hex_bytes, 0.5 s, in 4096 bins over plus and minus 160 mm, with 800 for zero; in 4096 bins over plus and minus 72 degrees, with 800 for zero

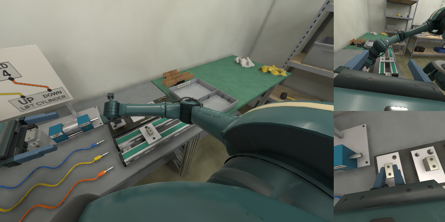R -282 471 443, -35 77 53, 83 -1 56, 22. L -337 278 210, 88 7 47, 46 14 -88, 110. Base. Camera 1392, 0 69 73, 100 0 0

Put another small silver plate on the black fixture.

7A97FF865800800800E1D800800800800800800000800800800
